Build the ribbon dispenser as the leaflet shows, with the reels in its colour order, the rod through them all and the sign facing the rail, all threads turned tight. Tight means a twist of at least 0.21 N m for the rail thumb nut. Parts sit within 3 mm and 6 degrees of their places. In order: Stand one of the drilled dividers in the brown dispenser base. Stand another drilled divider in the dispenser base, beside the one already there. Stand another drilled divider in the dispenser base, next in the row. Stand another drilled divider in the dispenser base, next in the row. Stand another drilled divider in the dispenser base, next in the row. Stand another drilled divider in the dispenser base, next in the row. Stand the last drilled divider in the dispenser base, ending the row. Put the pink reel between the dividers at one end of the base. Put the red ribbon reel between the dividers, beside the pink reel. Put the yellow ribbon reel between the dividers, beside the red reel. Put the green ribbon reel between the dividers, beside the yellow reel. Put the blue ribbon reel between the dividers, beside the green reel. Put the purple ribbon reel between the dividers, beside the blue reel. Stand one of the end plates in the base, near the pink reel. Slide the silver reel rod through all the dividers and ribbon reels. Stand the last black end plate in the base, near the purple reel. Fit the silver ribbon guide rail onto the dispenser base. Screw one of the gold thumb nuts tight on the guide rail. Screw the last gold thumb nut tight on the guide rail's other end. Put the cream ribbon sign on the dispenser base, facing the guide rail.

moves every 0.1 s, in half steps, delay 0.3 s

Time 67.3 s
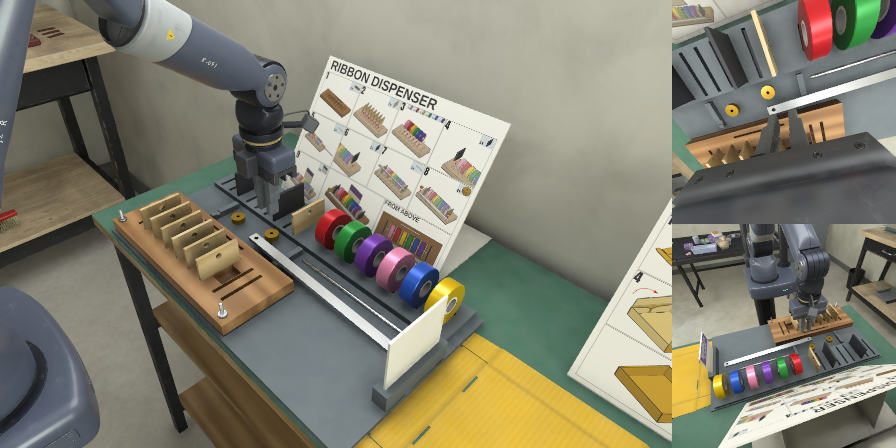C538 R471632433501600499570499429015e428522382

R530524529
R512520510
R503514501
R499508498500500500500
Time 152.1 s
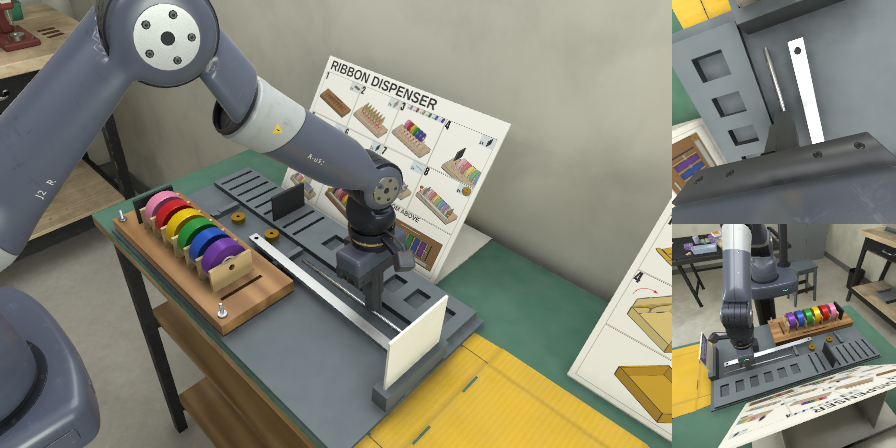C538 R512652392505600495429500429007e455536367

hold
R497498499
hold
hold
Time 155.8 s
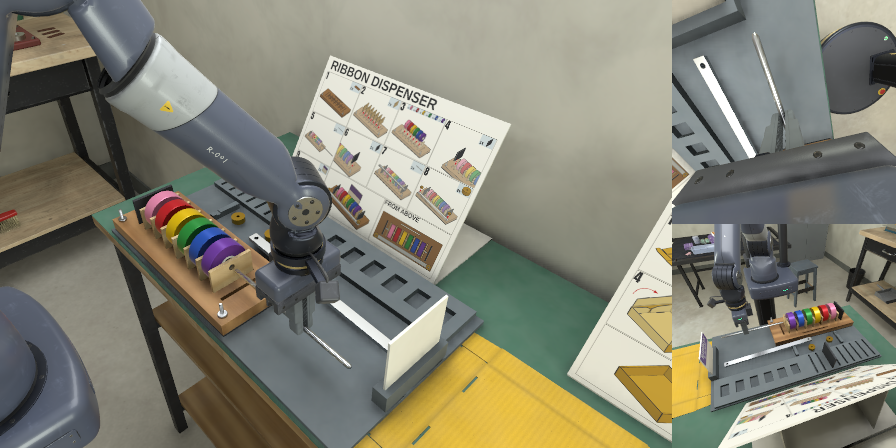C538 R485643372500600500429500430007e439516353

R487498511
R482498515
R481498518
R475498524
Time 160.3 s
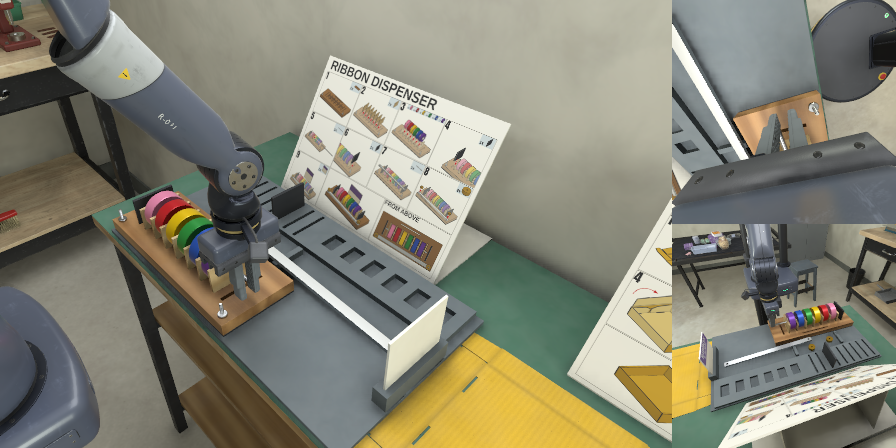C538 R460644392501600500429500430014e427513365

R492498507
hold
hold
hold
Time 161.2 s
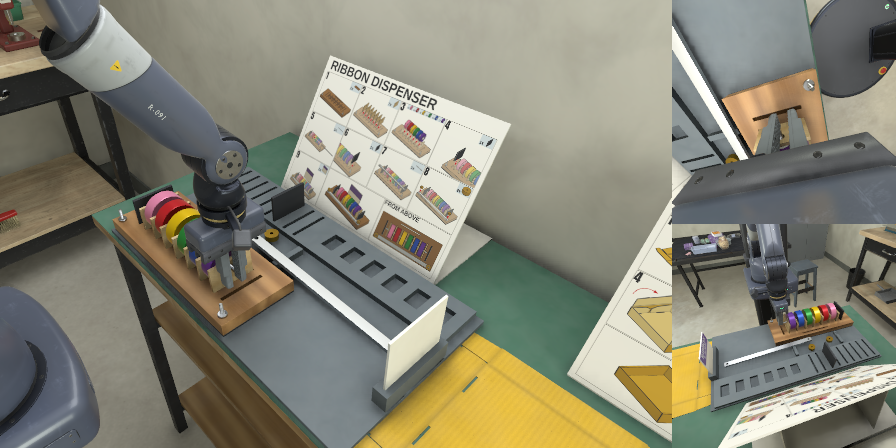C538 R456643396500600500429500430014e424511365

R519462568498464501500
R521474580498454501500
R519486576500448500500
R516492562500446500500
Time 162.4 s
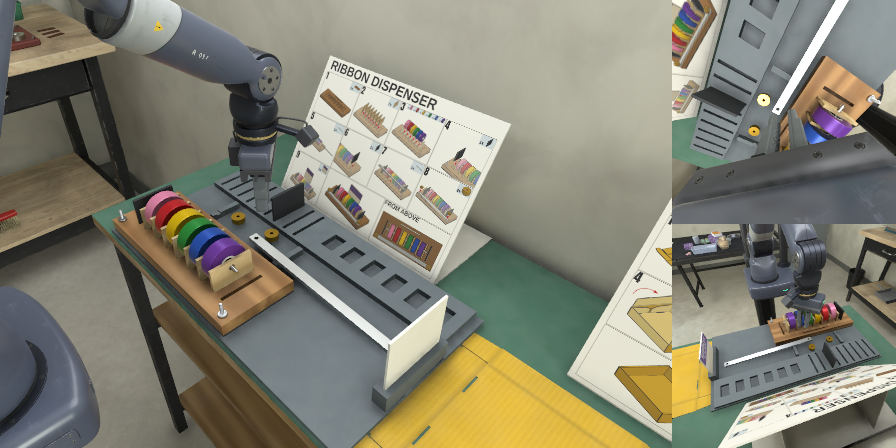C538 R466628429500600500513500401014e425518378

R521510573502450499500
R523518579500454500500
R518526566500466500500
R511528541500480500500
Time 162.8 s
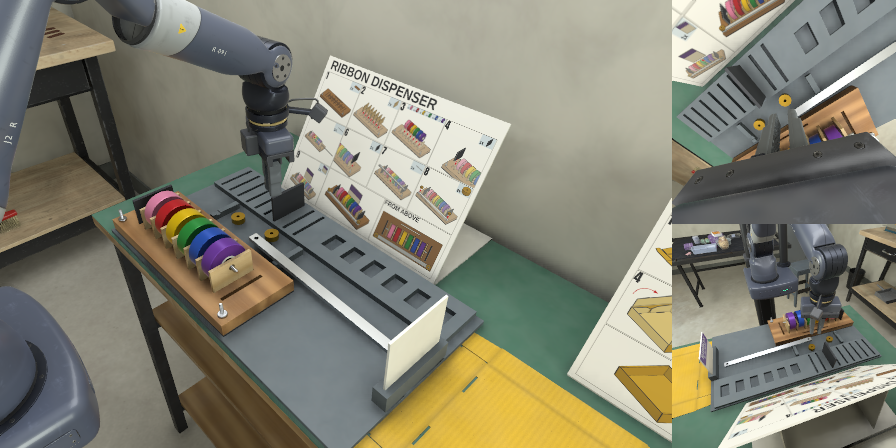C538 R469629442500600500552500414014e428526387

R505522519502490499500
R501516504
R499510498
R499504498
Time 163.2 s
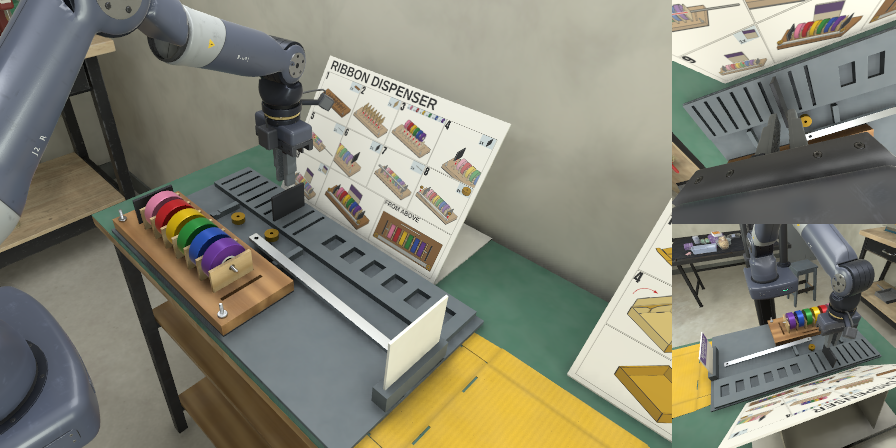C538 R472635455500600499570499428014e431535395

R499500498
hold
hold
R499512498
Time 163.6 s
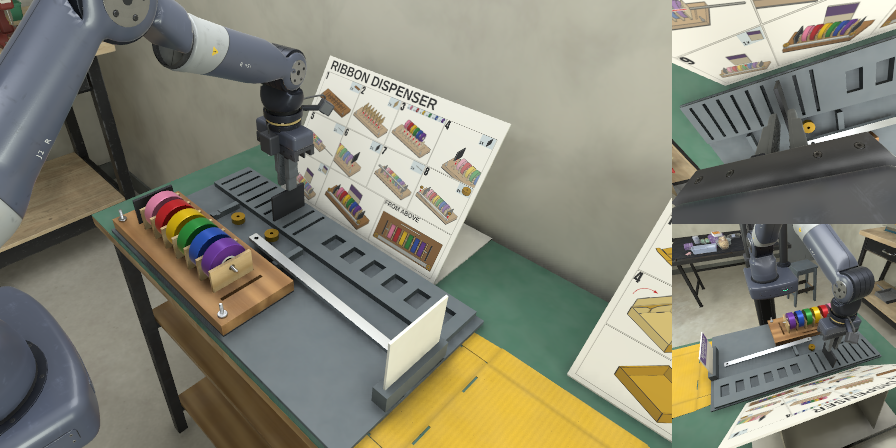C538 R472637456500600500570499429014e431536395

R499524498
R499524498
R501518497
R500512496
R499508496
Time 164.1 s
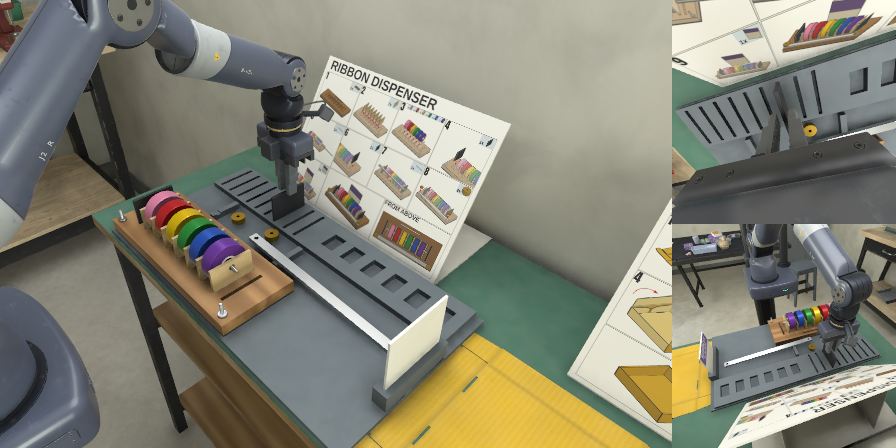C538 R472641456500600500570499429014e432538396

hold
hold
R499498498500500500486
hold
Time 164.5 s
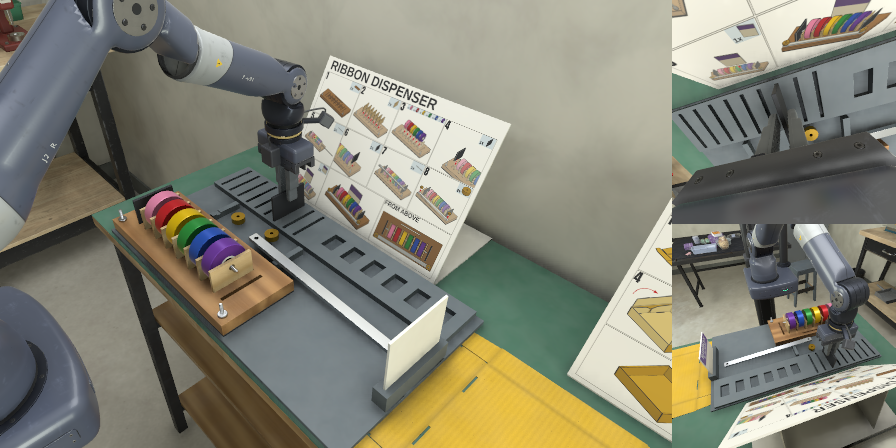C538 R472643456500600500570499429014e433539397

hold
hold
hold
hold
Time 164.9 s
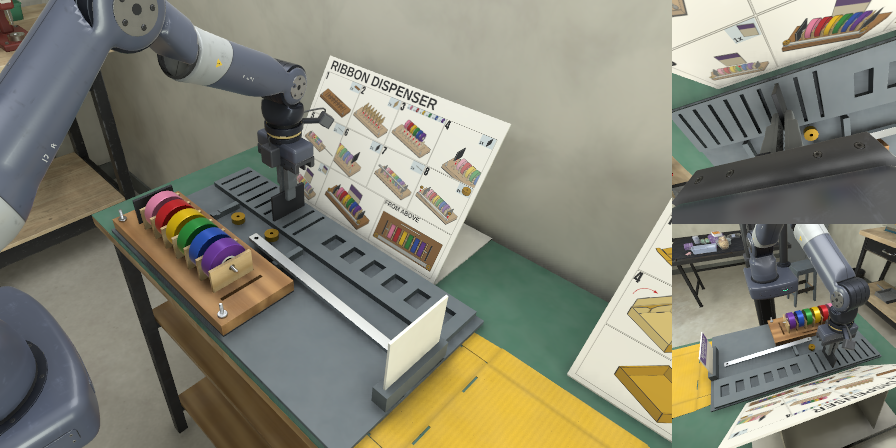C538 R472643456500600499570499429005e433539397

R499470498
R500442494
R494420472
R487418447
R481426424
R477442408
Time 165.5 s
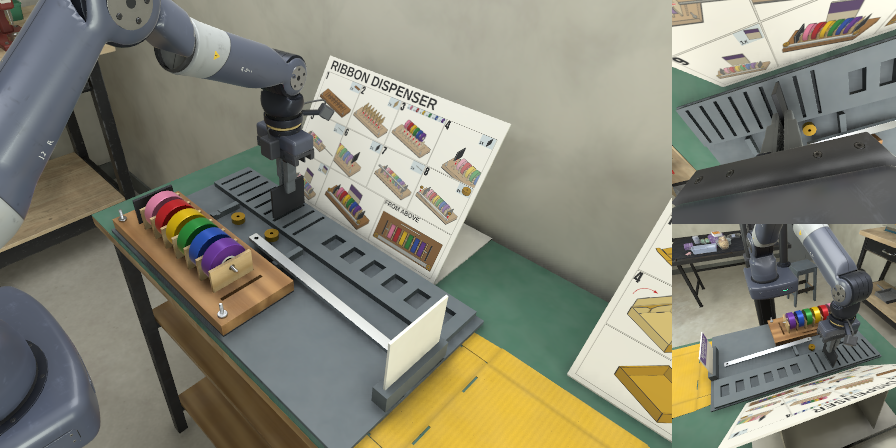C538 R472635455501600500570499429005e430533393

R474456401
R473466397
R471476393
R471486393
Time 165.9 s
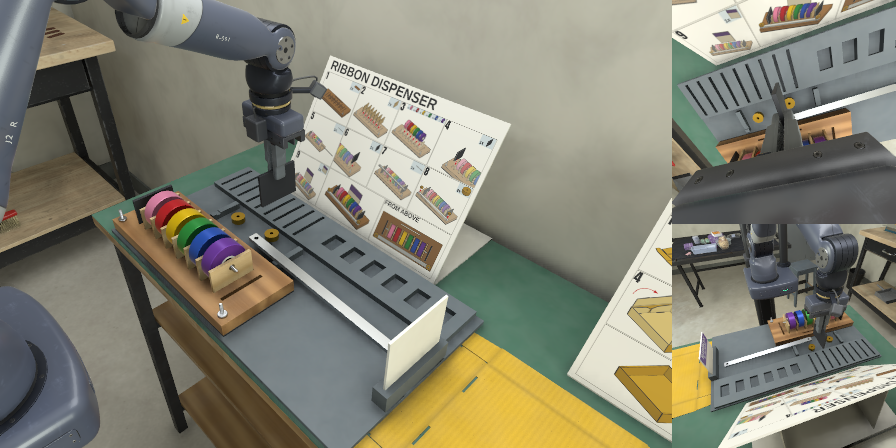C538 R468621438501600500570500429005e423517378

R472498395
R473514397
R478540417
R483562442
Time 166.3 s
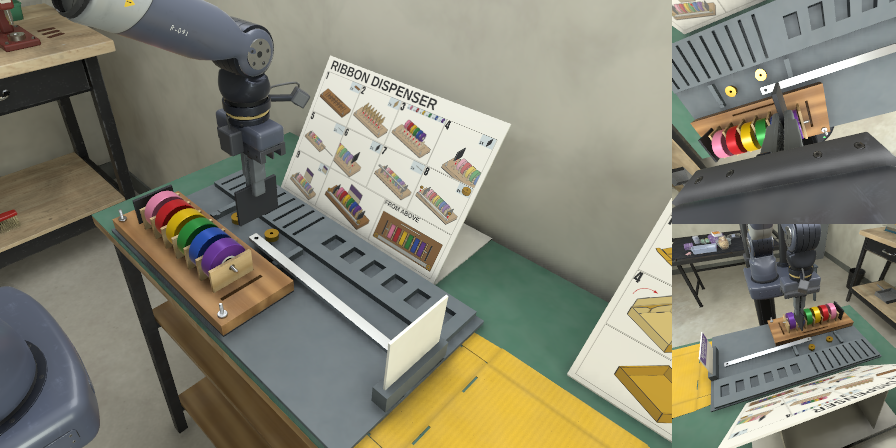C538 R462617415501600500570500429005e415507363

R491566469
R498556488
R499538498
R500522500
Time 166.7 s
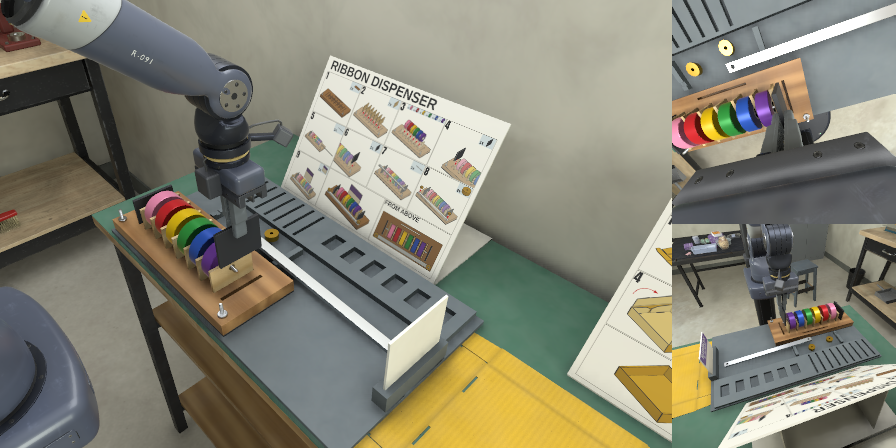C538 R458627399500600500570500429005e417507360

R500512500
R499506498
R499502498
hold
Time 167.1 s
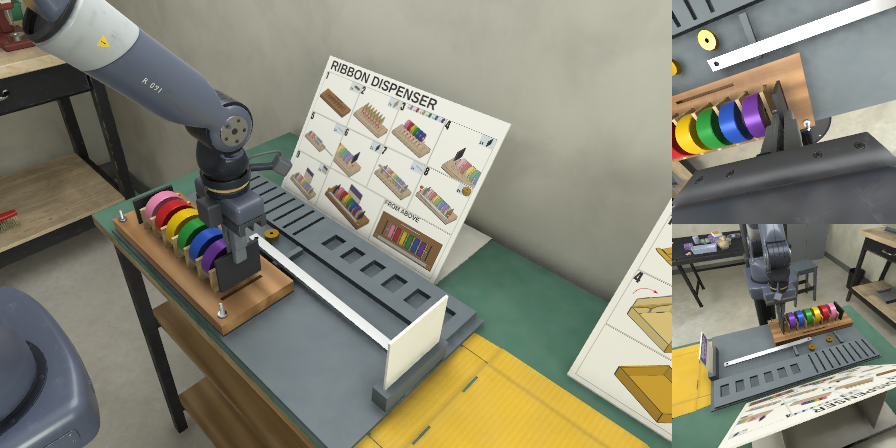C538 R458634399500600499570499429005e420509364

hold
hold
R499506498499498498500
R499514498
R499518498
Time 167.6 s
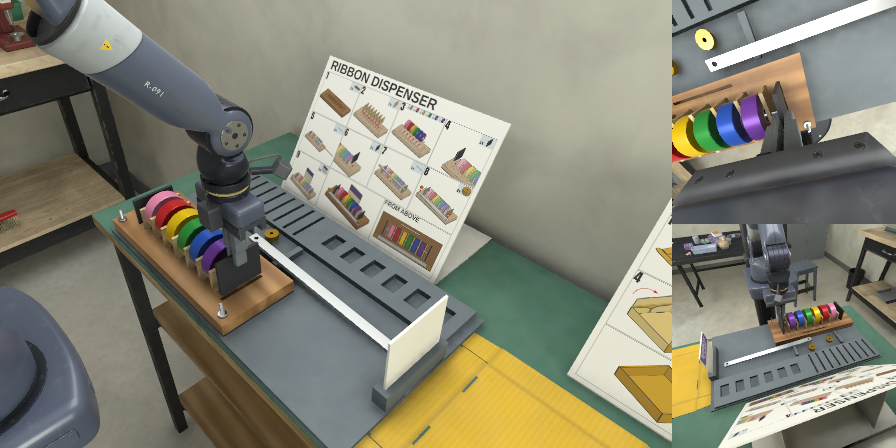C538 R458635399500600499570499429005e421510364

R499518498
R499518498502500499500
R499514498
hold
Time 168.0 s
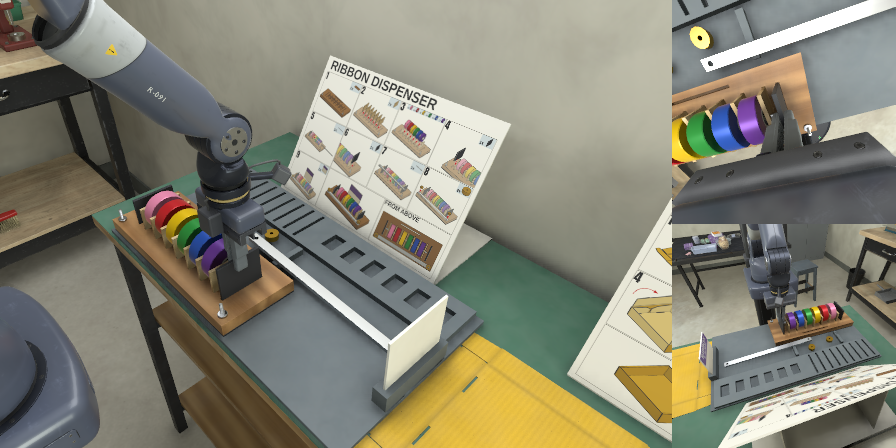C538 R458639399501600499571498429005e422511366

R499502498
hold
hold
R499500498500500500511
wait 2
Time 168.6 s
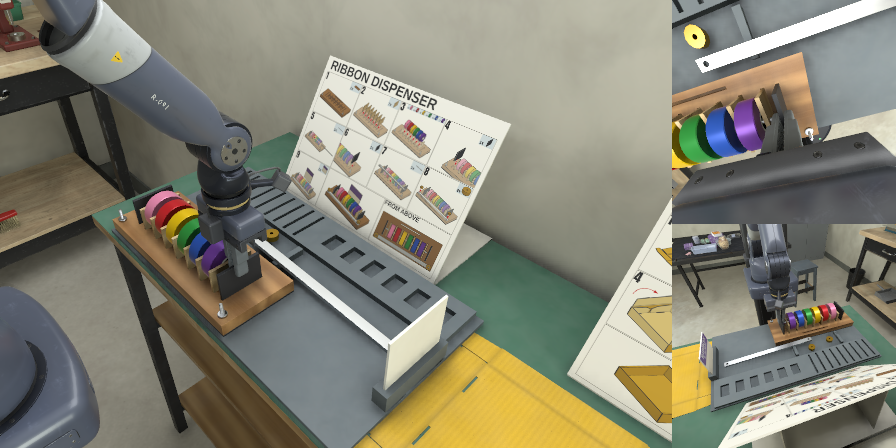C538 R458641398501600500571499429005e423512366

hold
R502486499500504500500
R504462499500508500500
R518452498500520500511
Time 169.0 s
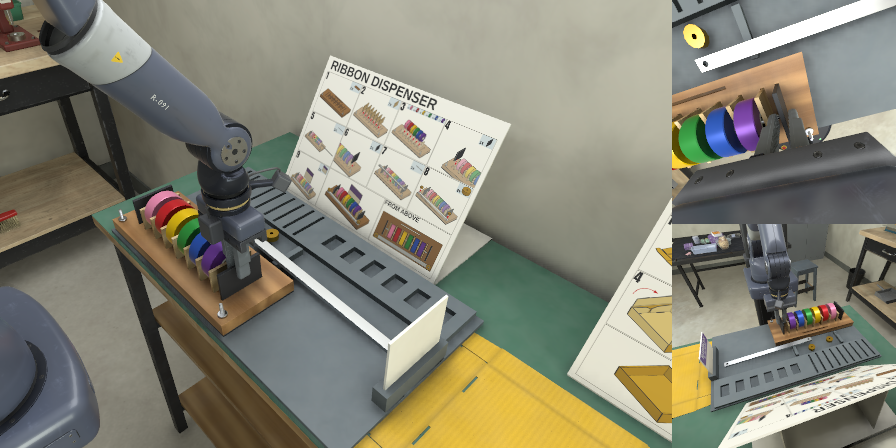C538 R458641398501600500571499429016e423512367

R540460498501536502500
R551478498501548502500
R548494497501552502500
R540504498501554502500
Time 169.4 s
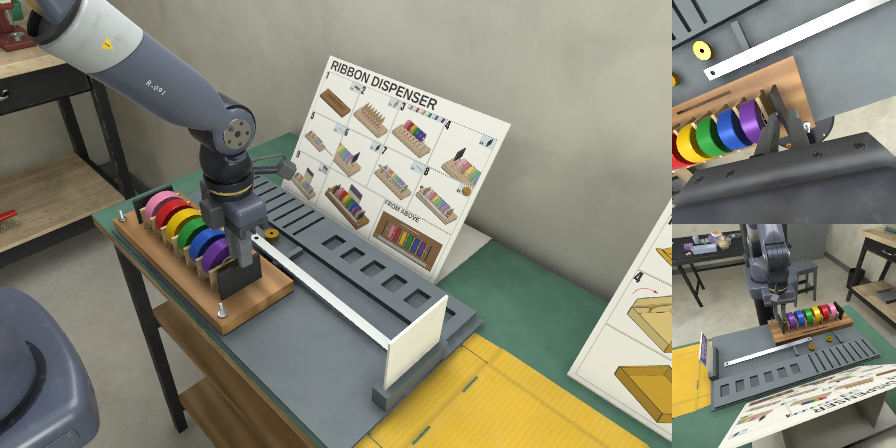C538 R462632398501600500558499419025e421510363

R536506500501554502500
R533506498501554502500
R529508498501554502500
R529510498501554502500
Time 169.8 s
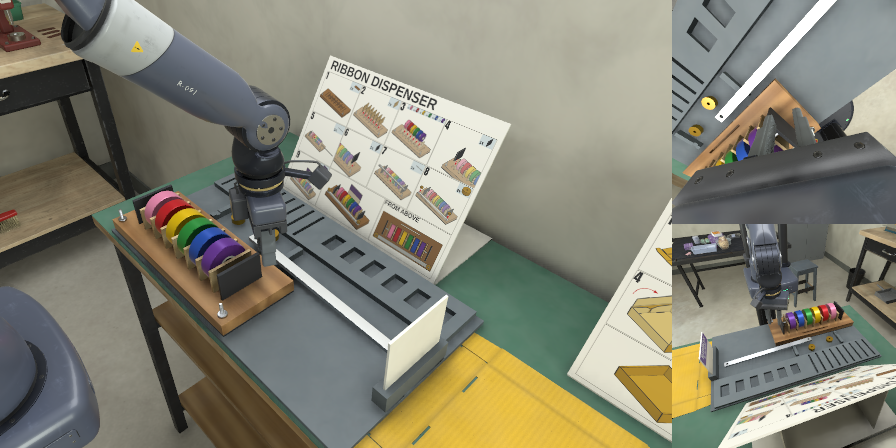C538 R472632398499600500521500402027e427512363

R529512498501554502500
R531512497500554500500
R532514499500554500500
R536518500503552501500
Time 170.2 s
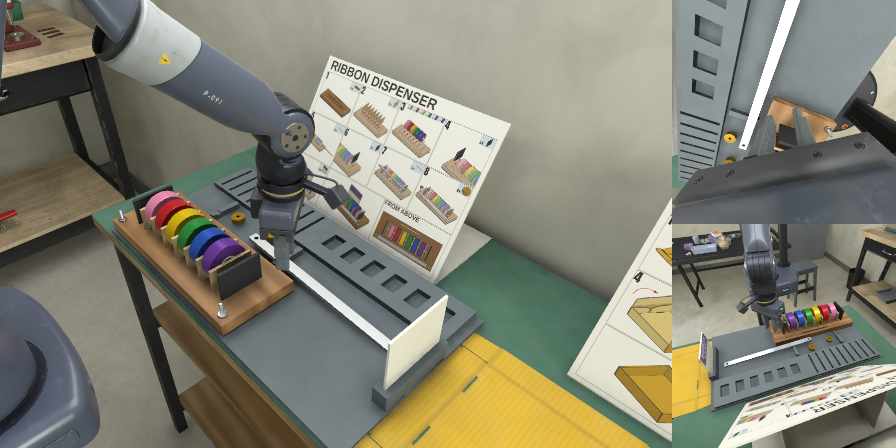C538 R478635398497600501480501402027e432515364

R544524497503552501500
R544528497501546502500
R538532499500534500500
R525530499500522500500
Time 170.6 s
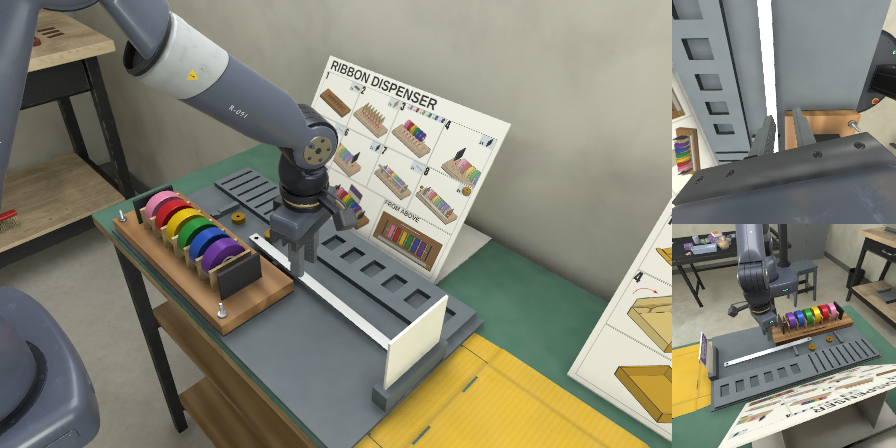C538 R487639398497600503443501418027e439520365

R510522498500510500500
R501514497
R499508498
R497504499
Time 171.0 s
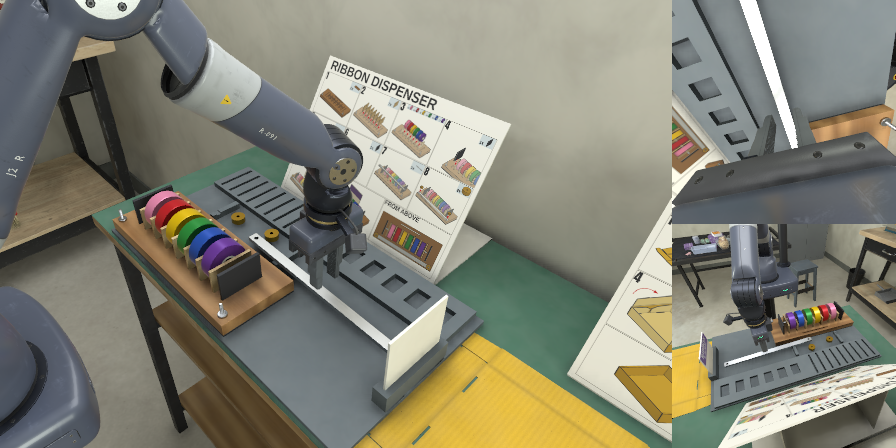C538 R493645398497600504429500430027e445525367

hold
hold
hold
R499514498
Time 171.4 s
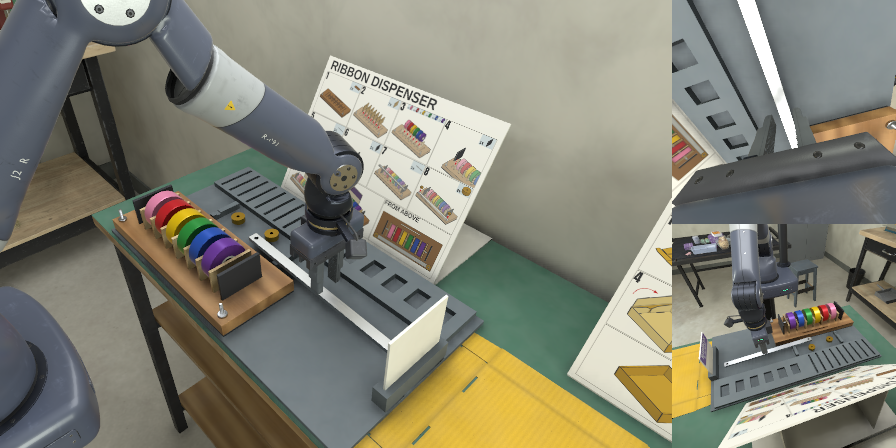C538 R493647398497600504429500430027e445526367

R499528498
R500528500
R497520499
R497514499
R499508498
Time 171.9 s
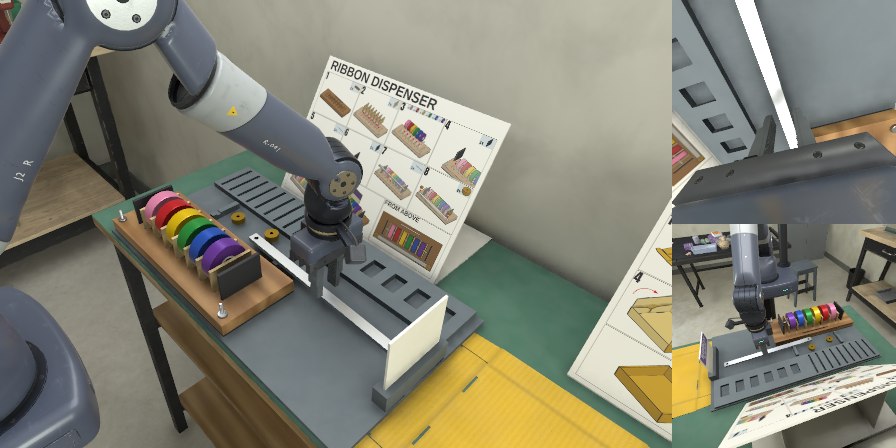C538 R493651398497600504429500430027e448529368

hold
R499500498
R499500498502500499482
hold
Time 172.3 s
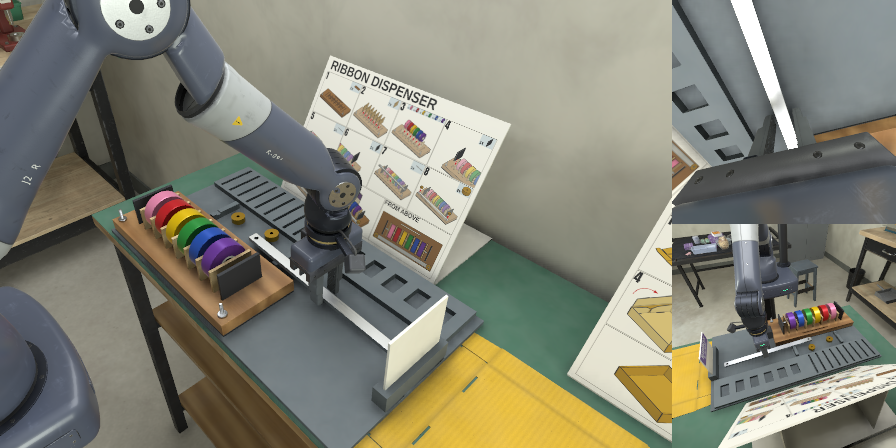C538 R493653398497600504429500430027e449530369

hold
hold
hold
hold
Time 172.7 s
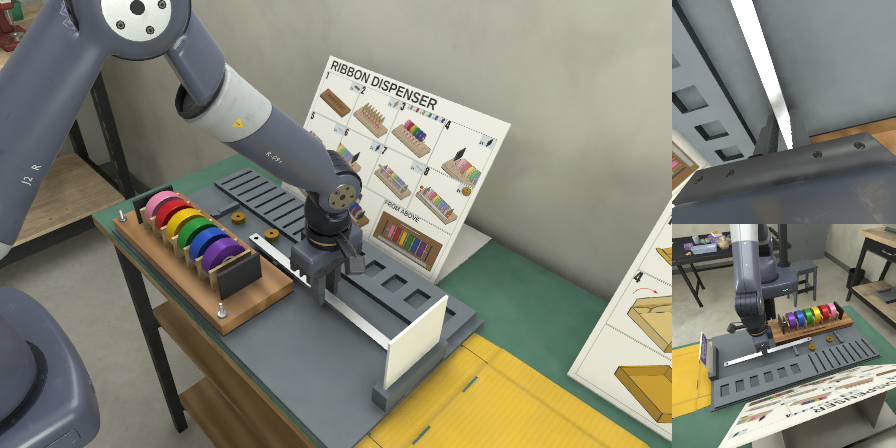C538 R493654398497600504429501430018e449530369

R500470500
R496440500
R475418503499500498500
R452414507
R426426514501500497500
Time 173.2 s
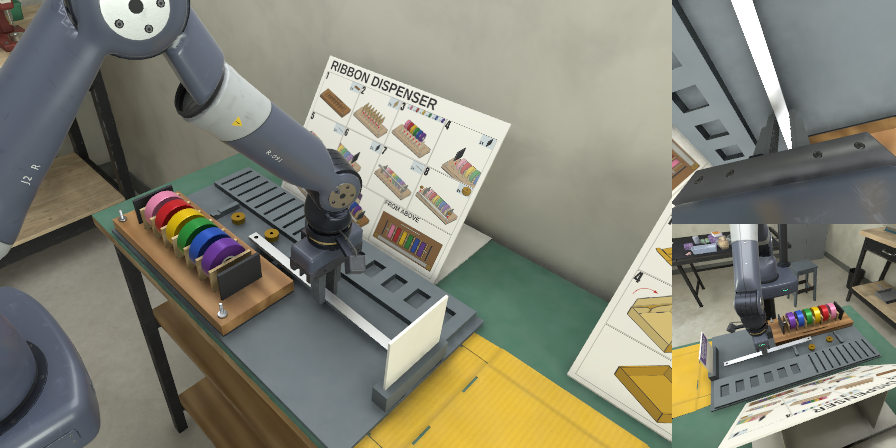C538 R493649398497600504429501430017e446526367

R408442517501500497500
R399460516501500497500
R395470517503500497500
R394480518502500495500
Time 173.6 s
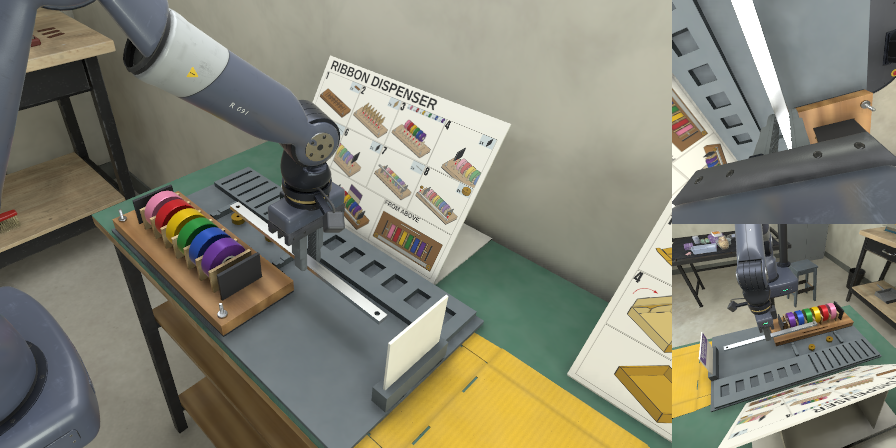C538 R480633400500600505429503430017e430514363

R390488519502500495500
R390498519502500495500
R392506519503500497500
R397522516501500497500
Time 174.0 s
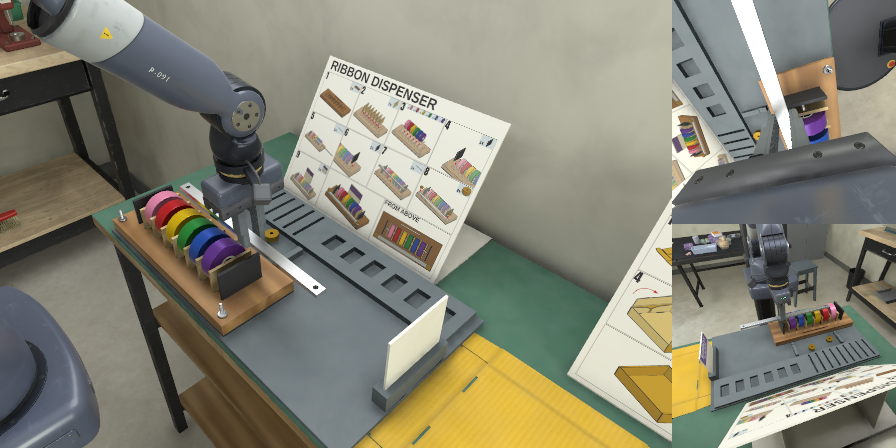C538 R457628404504600506429506430017e414506360

R406536516501500497500
R433546510
R463546505
R485536501
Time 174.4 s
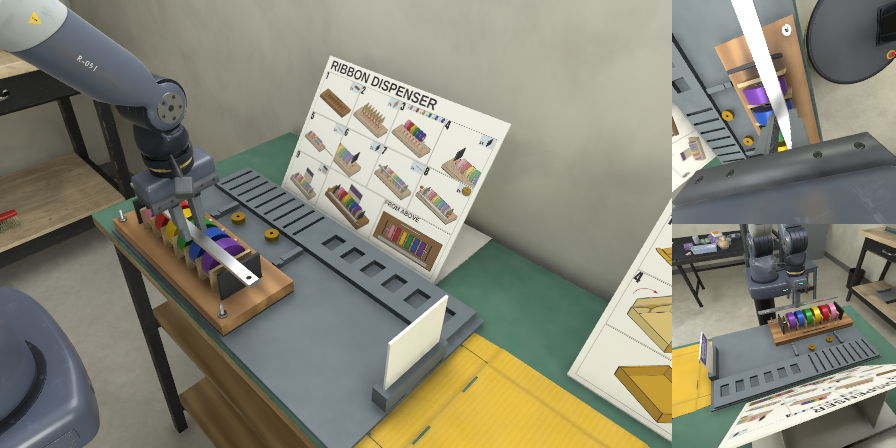C538 R434631408507599507429510430017e404505362

R496522500
R499512498
R502506499
hold
